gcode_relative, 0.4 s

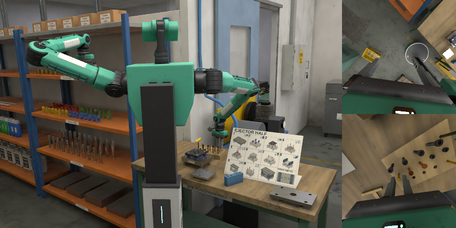R 610 -321 78, 0 0 -100, 68 74 0, 20. L 301 504 642, 0 0 -100, 0 -100 0, 110. Base. Camera -1424 -196 773, 97 11 -22, 10 -99 -4

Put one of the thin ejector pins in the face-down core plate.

T1 G91 G1 X0.0 Y0.0 Z0.0 A0.0 B0.0 C0.0 S0.0
